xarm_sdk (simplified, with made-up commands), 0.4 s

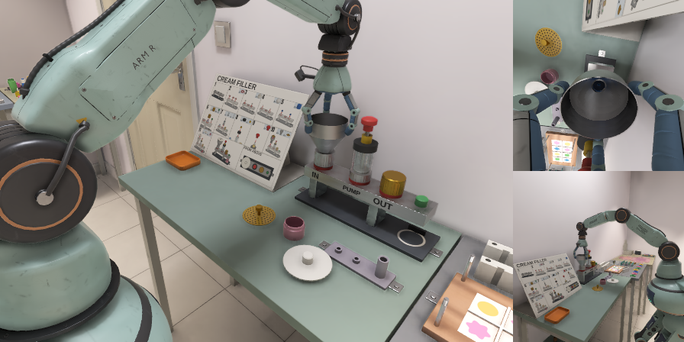R 578 -228 224, -1 0 -100, 74 -67 -1, 95, tips 0 -56 146, 48 28 147, -48 27 147. Base. Camera -219 -379 519, 81 35 -48, 40 -92 0
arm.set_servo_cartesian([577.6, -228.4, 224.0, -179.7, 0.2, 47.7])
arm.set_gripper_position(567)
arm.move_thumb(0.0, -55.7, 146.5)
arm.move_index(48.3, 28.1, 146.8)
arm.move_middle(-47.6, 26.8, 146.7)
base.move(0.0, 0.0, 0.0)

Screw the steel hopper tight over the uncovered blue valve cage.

arm.set_servo_cartesian([579.2, -227.0, 224.0, -180.3, -0.4, -4.8])
arm.set_gripper_position(480)
arm.move_thumb(0.0, -36.7, 144.7)
arm.move_index(22.2, 12.8, 142.8)
arm.move_middle(-20.6, 11.8, 141.7)
base.move(0.0, 0.1, 0.0)
